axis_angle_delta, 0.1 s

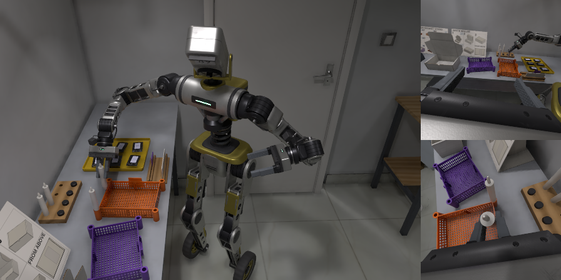R 456 -281 160, 58 30 -76, 47 -88 1, 21. L 275 310 345, 56 -79 -27, -83 -54 -14, 110. Base. Camera 1125 687 1070, -70 -45 -56, -54 84 -1

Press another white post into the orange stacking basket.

right position: -1.9 3.8 -0.1; rotation: 0.00 0.00 1.00 9.0; gripper: 0.0
left position: 0.0 0.0 0.0
base: 0.0 0.0 0.0
